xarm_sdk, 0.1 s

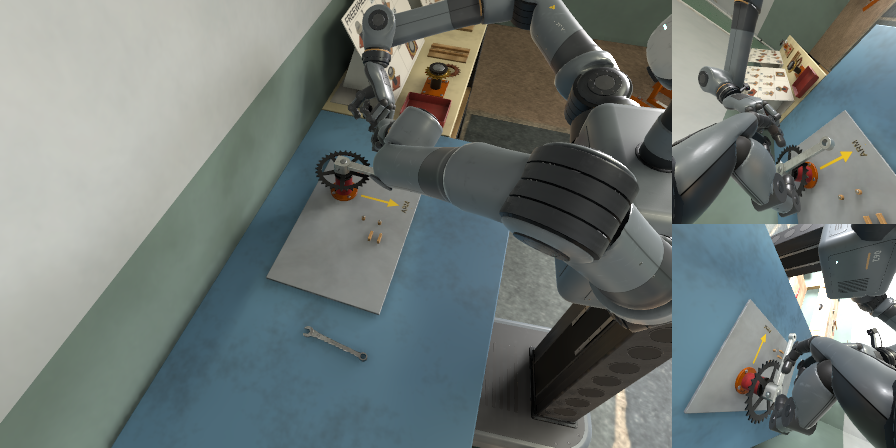R 552 -225 999, 51 46 -73, -79 58 -19, 17, tips 17 23 107, 26 70 109, 6 44 75, -13 41 67. L 478 -90 1022, 33 -4 -94, -10 99 -7, 25, tips 17 -18 108, 27 -75 109, 6 -44 74, -13 -40 67. Camera 403 590 1682, 16 -59 -79, -97 -23 -3
right.set_servo_cartesian([552.2, -224.8, 999.2, -165.7, 41.0, -116.8])
right.set_gripper_position(154)
right.move_thumb(17.5, 22.9, 107.4)
right.move_index(26.1, 69.9, 109.2)
right.move_middle(5.6, 43.8, 74.7)
right.move_ring(-13.1, 40.6, 66.7)
left.set_servo_cartesian([477.9, -89.7, 1021.9, -175.6, 19.0, -172.9])
left.set_gripper_position(220)
left.move_thumb(17.1, -17.9, 107.6)
left.move_index(26.5, -74.9, 109.2)
left.move_middle(5.6, -43.5, 74.4)
left.move_ring(-13.1, -40.4, 66.7)

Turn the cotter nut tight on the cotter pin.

finish()
